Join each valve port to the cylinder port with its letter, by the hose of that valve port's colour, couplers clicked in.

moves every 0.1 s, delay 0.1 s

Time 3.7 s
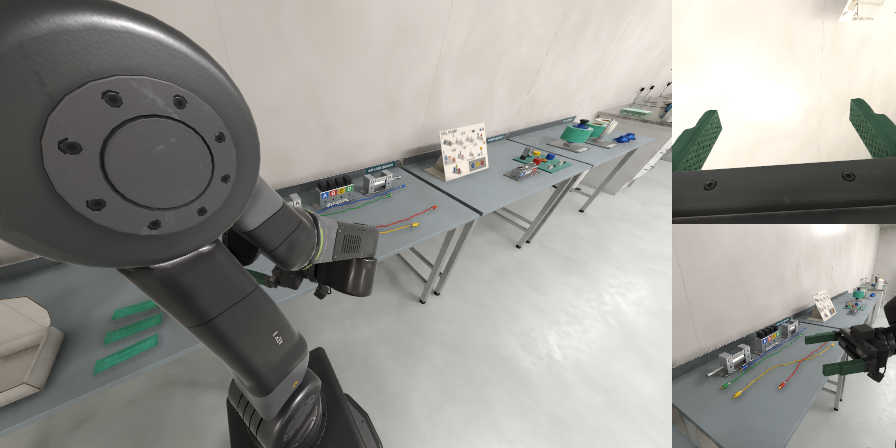C539 R454593338406507535466505406110e473511278

hold
R500501500500500499500
R500503501501498497500
R501508503501496493500
R503514506502494488500
R506518509504491482500
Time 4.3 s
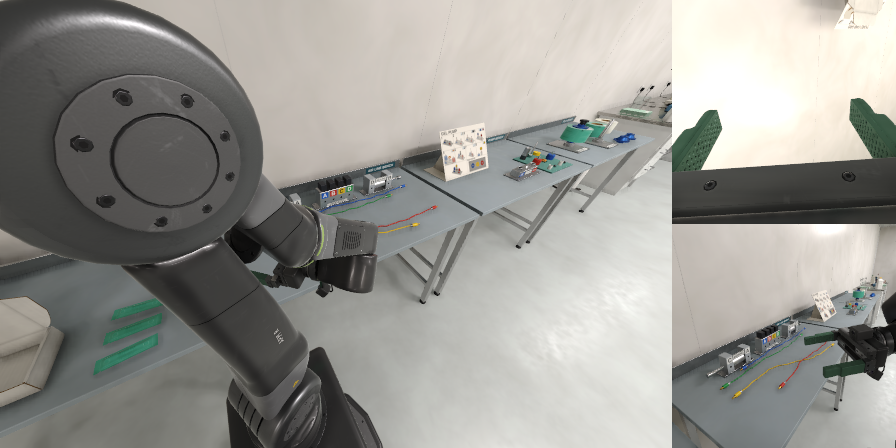C539 R454595338406511532469508405110e473511278

R510522513506489478500
R513524518509487474500
R517523525512484470500
R521520533515482467500
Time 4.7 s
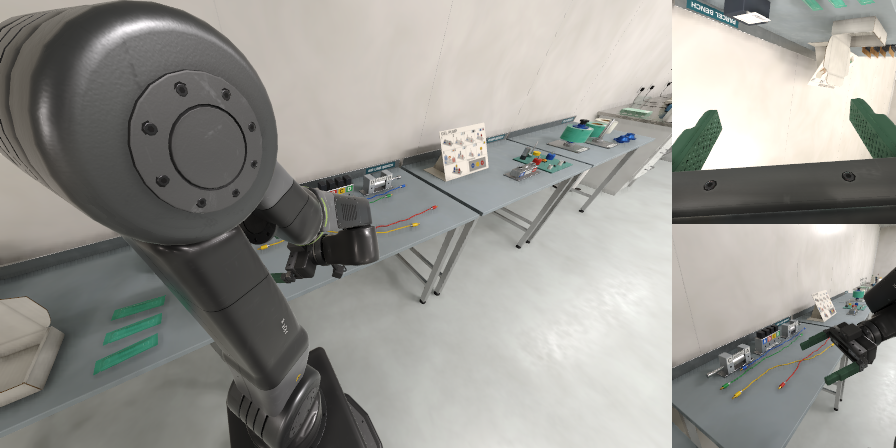C539 R458604344410538519489523403110e475511281

R523515543519481466500
R526510553522480464500
R533504562524481461500
R537498569526482461500
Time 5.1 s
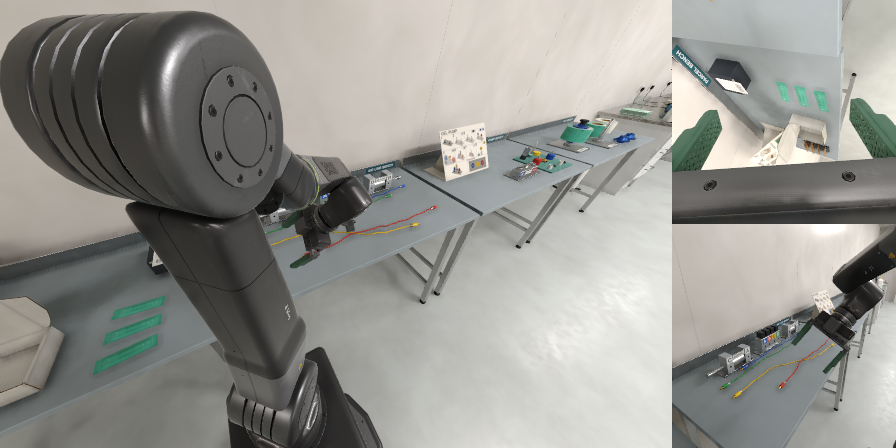C539 R468611362435575512534543416110e475511286

R535490572527483462500
R527481574528483464500
R515470574528482466500
R504462571527481470500
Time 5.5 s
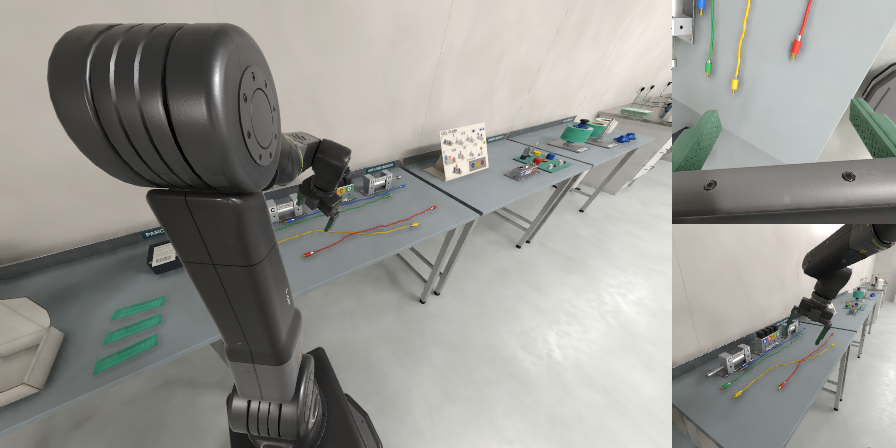C539 R483607392477591534577538448110e474512292

R493457564526482474500
R485457555523483478500
R481459544520485481500
R481465534517488485500
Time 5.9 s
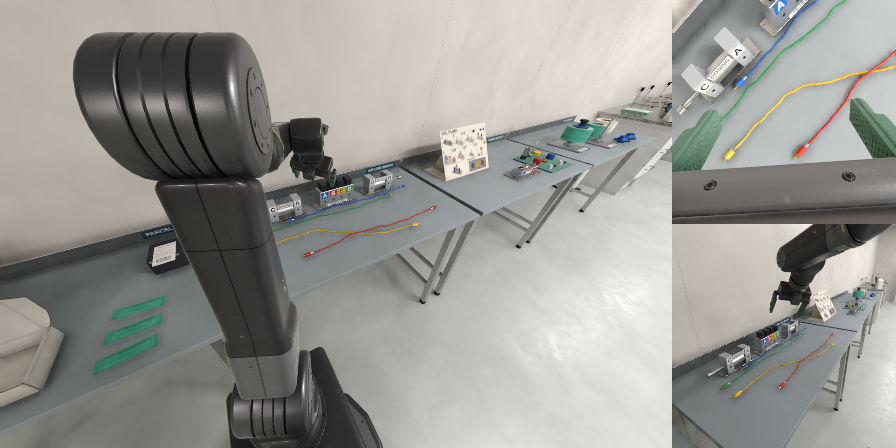C539 R480589421498578562597516484110e472513297

R483474523513491490500
R489484513508494494500
R496493505
R499498500
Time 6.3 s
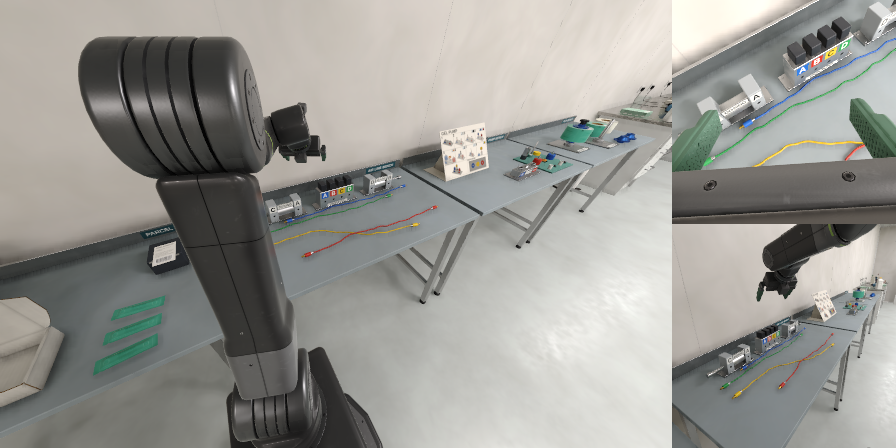C539 R474578432500565576600500500110e470513299

hold
hold
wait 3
R500499498
hold
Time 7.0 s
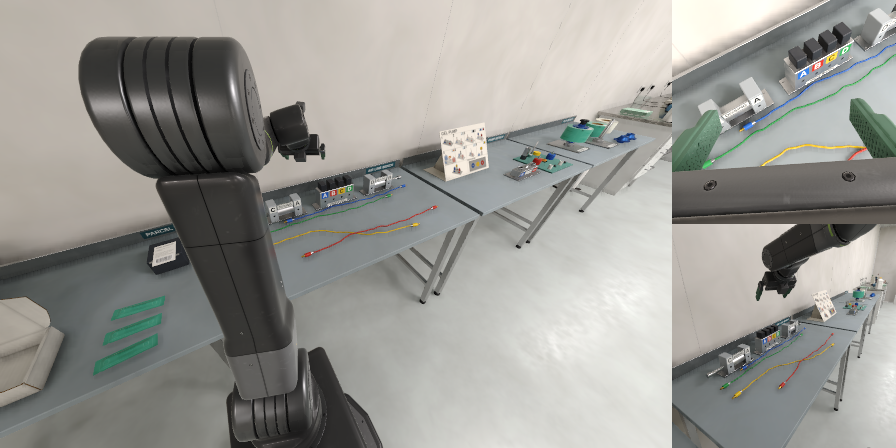C539 R473578432500565576600500500110e470513299

hold
hold
R500499499 B500499500
B499495502
B498488506
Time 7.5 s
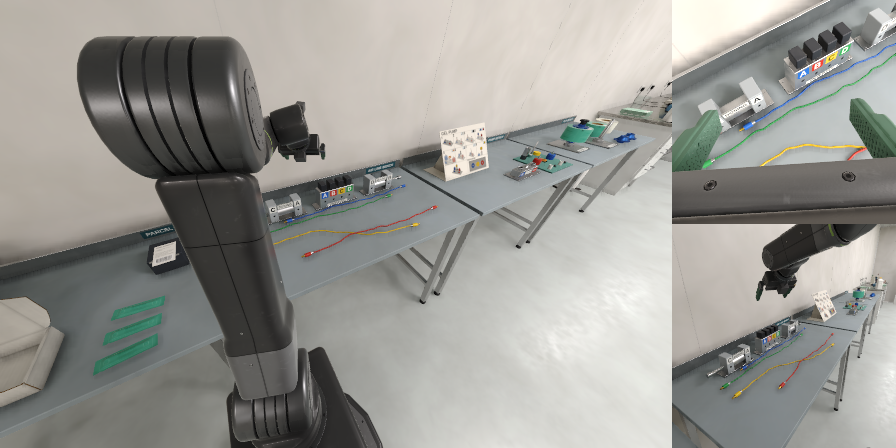C539 R473577432500565576600500500110e470513299

B497480511
B496472514
B495464517
B494458521
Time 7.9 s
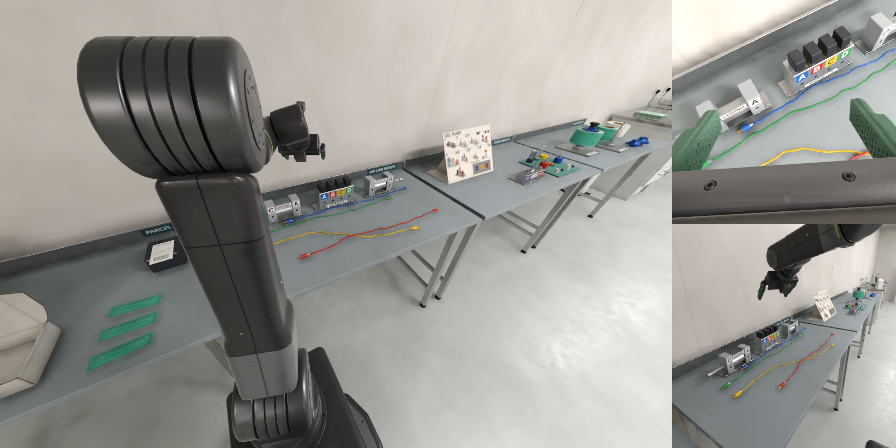C539 R473577432500564576600500500110e469513299

B493452524
B493447526
B492442529
B492437531
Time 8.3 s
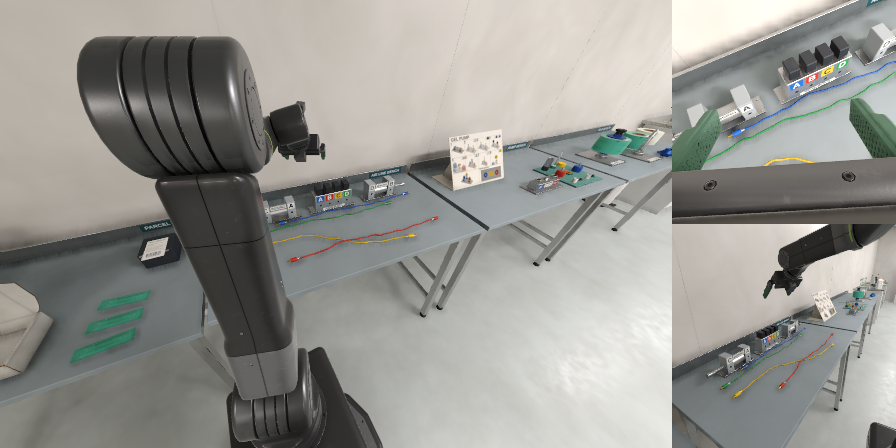C539 R473577432500564576600500500110e468513298

B492434533
B491431534
B491430535
B491429535
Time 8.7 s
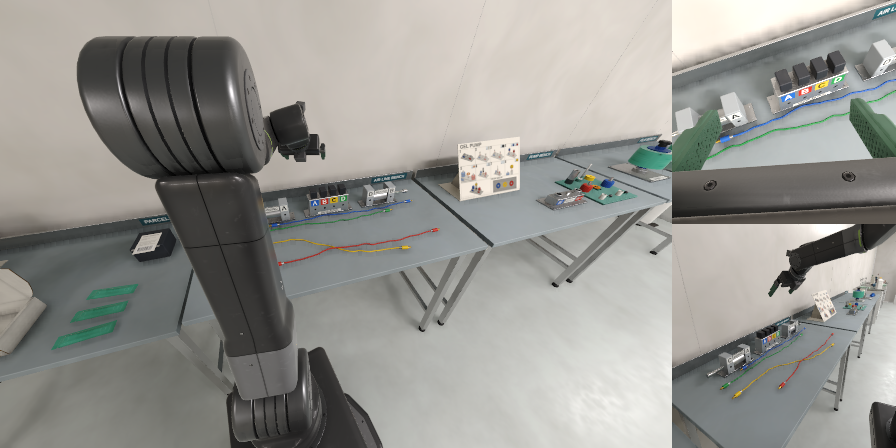C539 R473577432500565576600500500110e467513298

B491429535
B491430535
B491432534
B492435533
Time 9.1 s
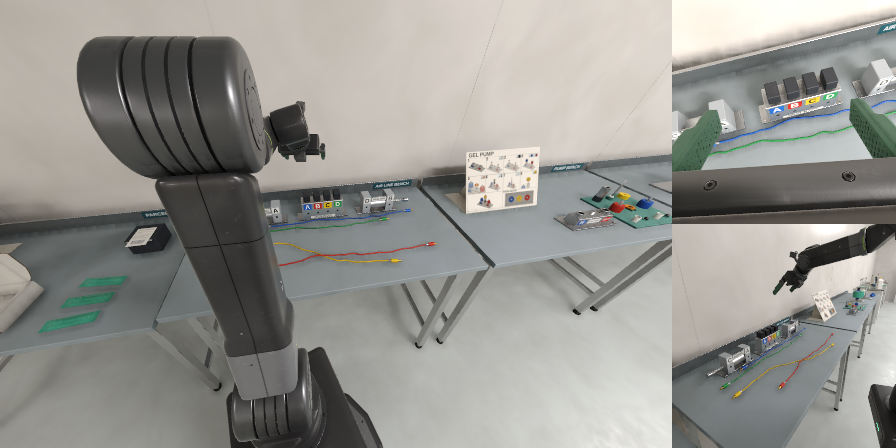C539 R473577432500565576600500500110e467513298

B492438531
B492442529
B493447526
B494453523
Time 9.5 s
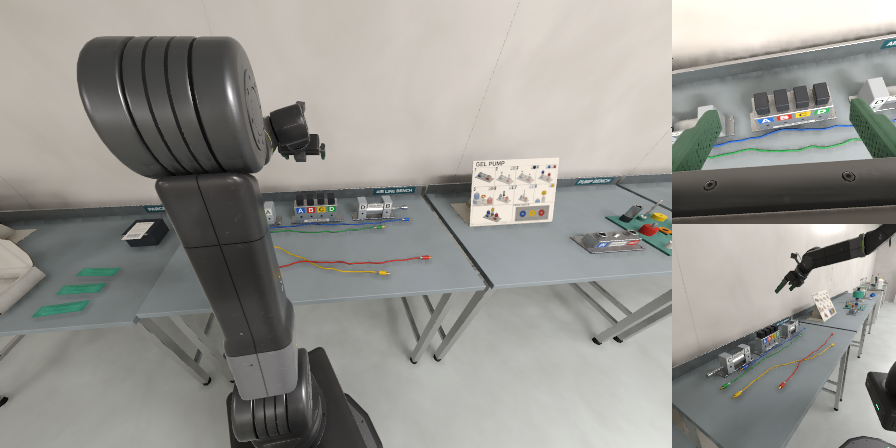C539 R473577432500565576600500500110e470513299

B494459520
B495466517
B496473514
B497480510
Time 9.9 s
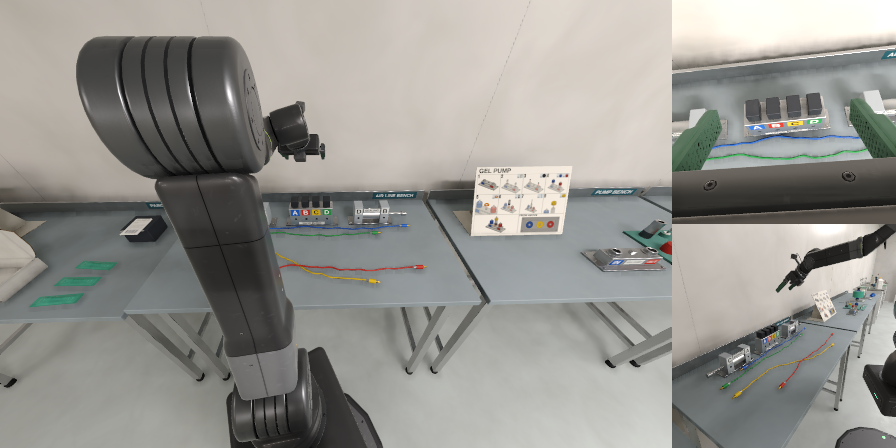C539 R473577432500565576600500500110e469513298

B498488506
hold
hold
hold
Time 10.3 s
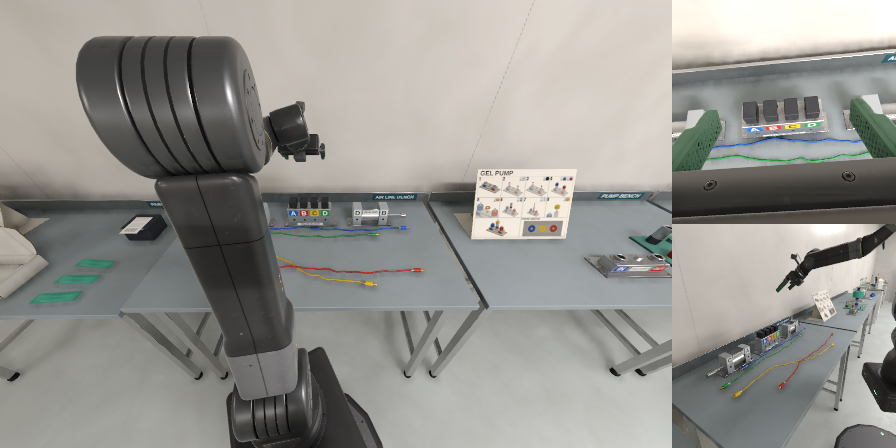C539 R473577432500565576600500500110e470513299

hold
hold
R500500499
R499504499e500504500
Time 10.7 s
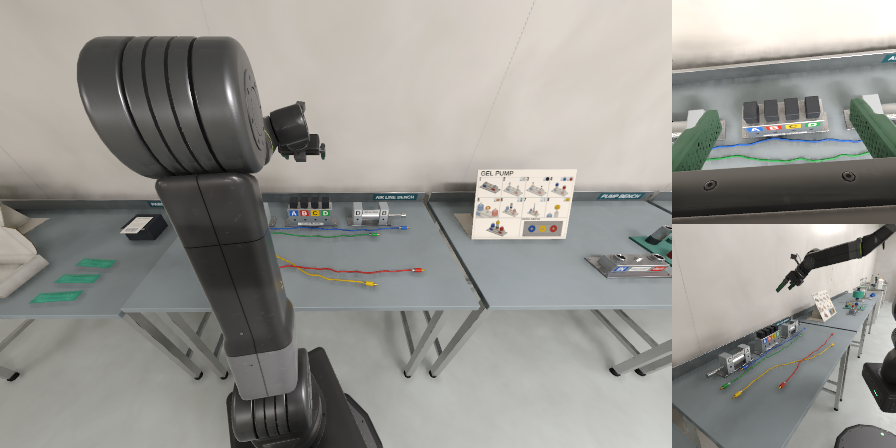C539 R473577432500565576600500500110e470513299

R499509499e500510500
R500513499e500515499
R500516499e500518499
R500520499e500520500
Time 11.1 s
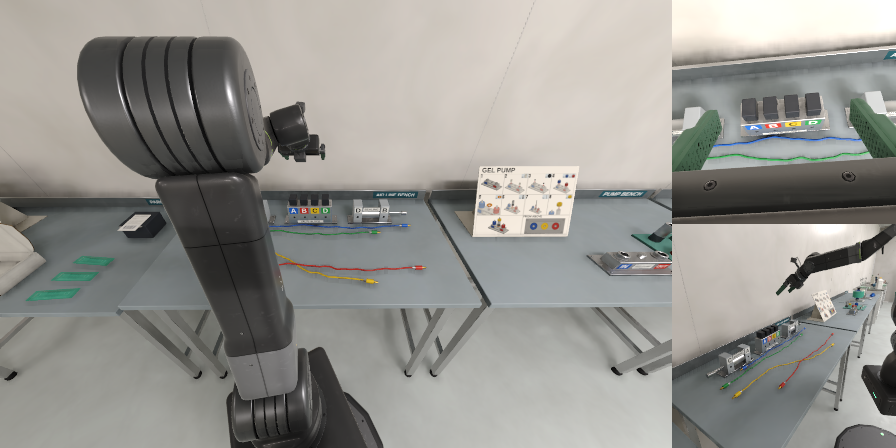C539 R473578432500565576600500500110e470512299

R500524499e500521501
R500525499e500521501
R500523499e500521501
R499521499e500521500
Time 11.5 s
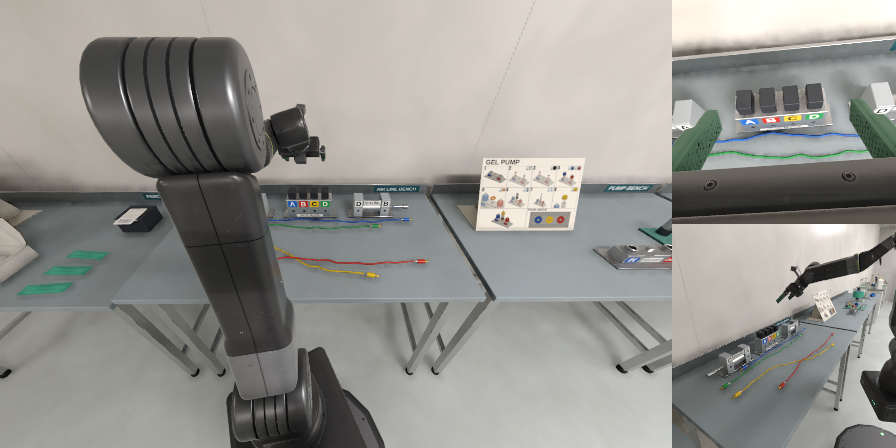C539 R473579432500565576600500500110e470512299

R499520499e500521500
R500520499e500521500
R500519499e500521499
R500520499e500521500
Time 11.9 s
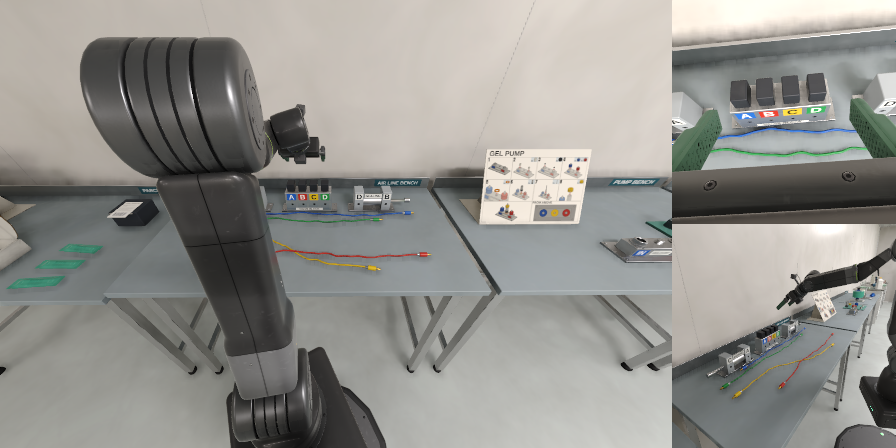C539 R473579432500565576600500500110e470512300

R500519499e500521500
R500520499e500521500
R500521499e500521500
R500520499e500521500
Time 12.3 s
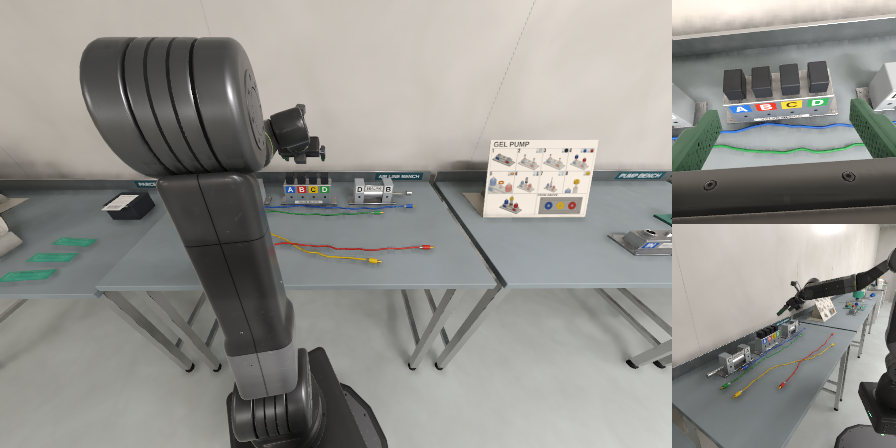C539 R473579432500565576600500500110e470513300

R500521499e500521500
R500520499e500521500
R500520499e500521500
R500520499e500521500
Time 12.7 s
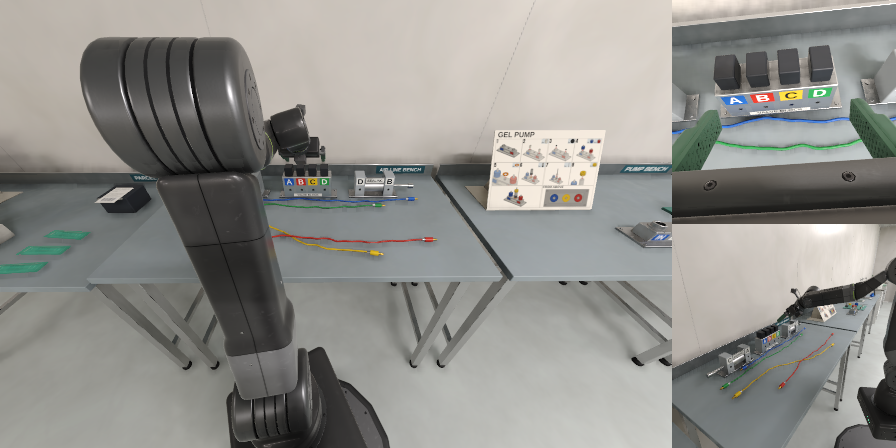C539 R473579432500565576600500500110e470512300

R499520499e500521500
R499520499e500521500
R500520499e500521500
R500519499e500521500
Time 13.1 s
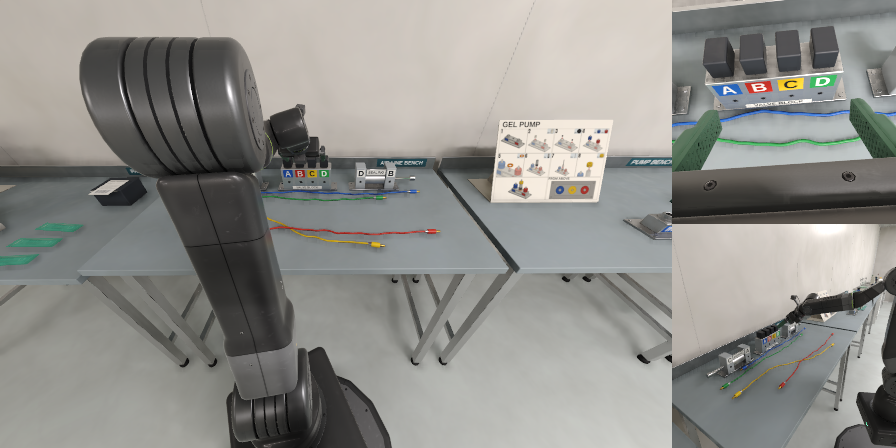C539 R473579432500565576600500500110e470512300

R500519499e500521500
R500520499e500521500
R500521499e500521500
R500519499e500521500
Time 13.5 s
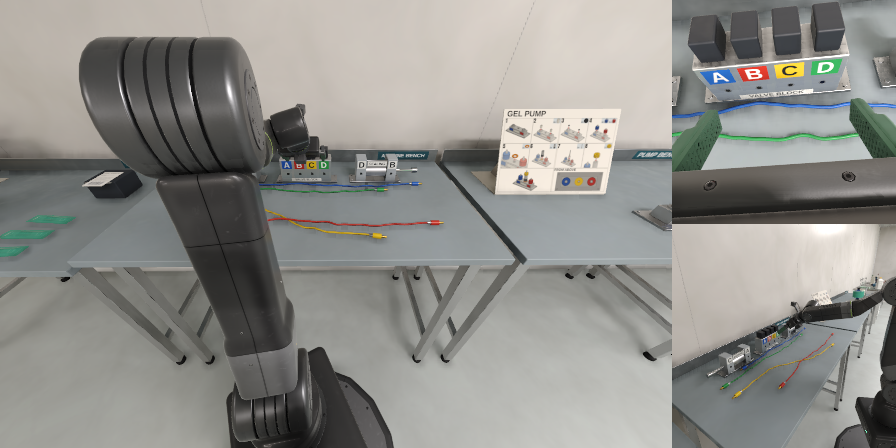C539 R473579432500565576600500500110e470512299

R500515500e500521499
R500511500e500517498
R500506499e500510499
hold
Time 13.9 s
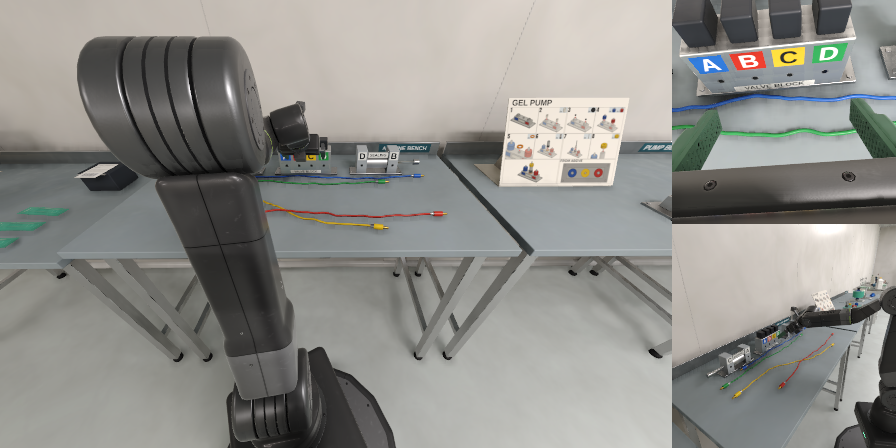C539 R473577432500565576600500500110e470513299

hold
hold
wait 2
R496502500500497500497
R492503502500494500490
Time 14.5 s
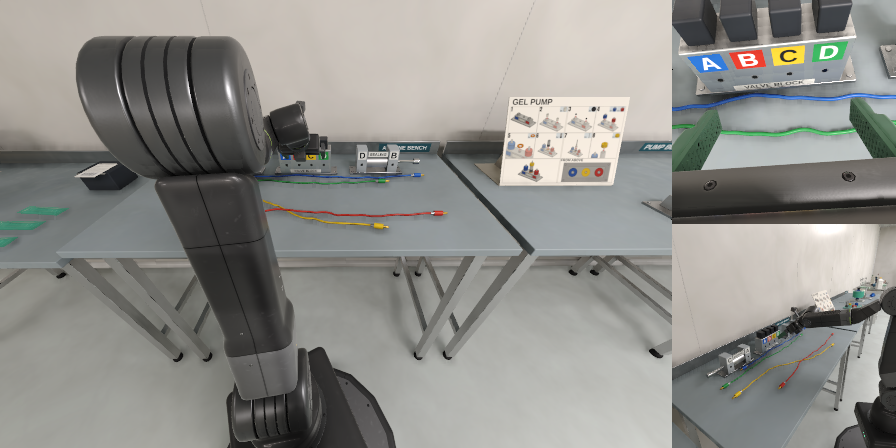C539 R473577432500565576600500500110e470513299

R486506504500489500500
R481508504500485500483
R479509505500483500500
R478509505500482500493
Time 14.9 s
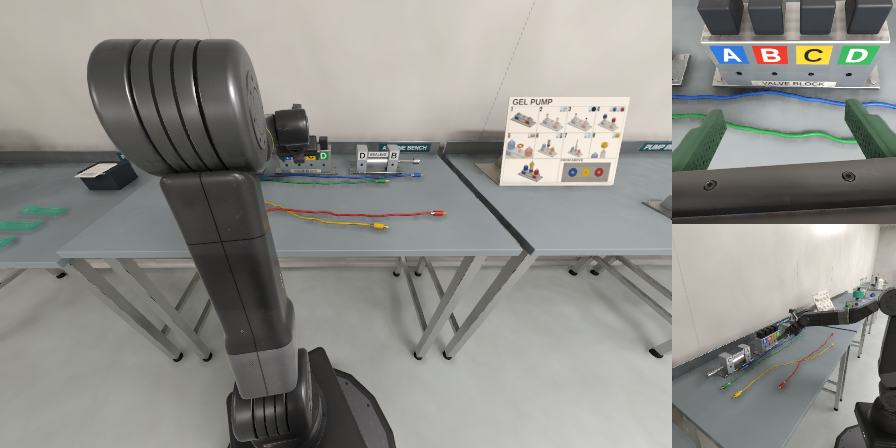C539 R468580434489565576599500515093e470514301

R478508505500481500500
R478508504500481500495
R478509504500482500500
R478509504500482500496
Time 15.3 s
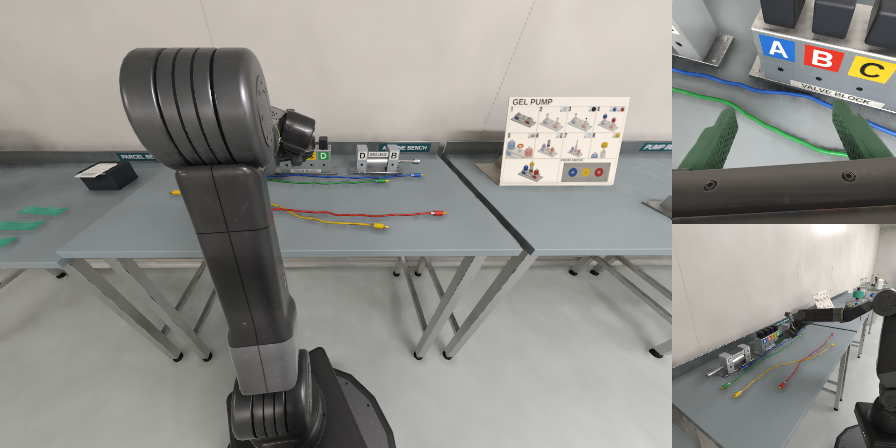C539 R458584436469565570591500541081e471515307

R478509504500482500500
R478508503500482501497
R479508503500481501500
R480508503500481500500
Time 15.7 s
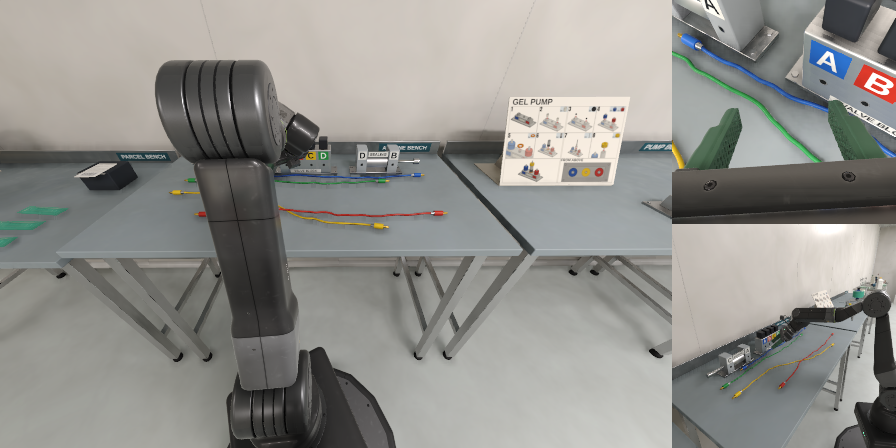C539 R449588438451565559577500564074e471518315

R480508503500482500500
R479508502500482500500
R479509502500482500500
R480509503501483501500
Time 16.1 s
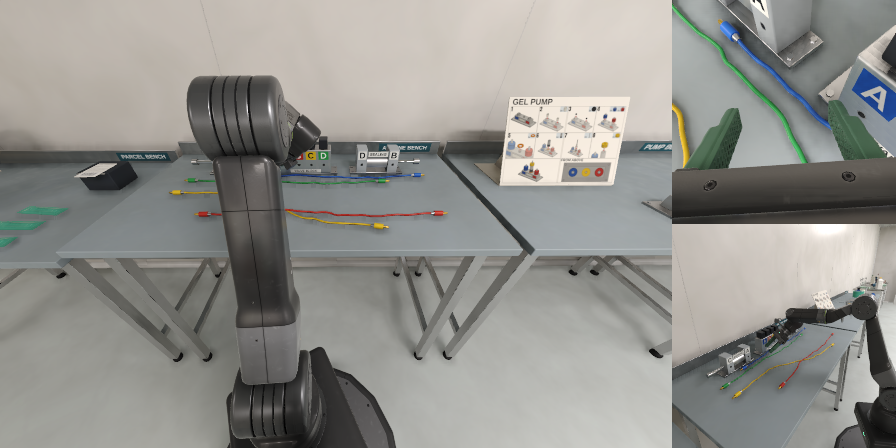C539 R440592440437565543557500582074e471522326

R483507502500485501500
R486505501500488500500
R490503500500491500500
R494502500500495500500
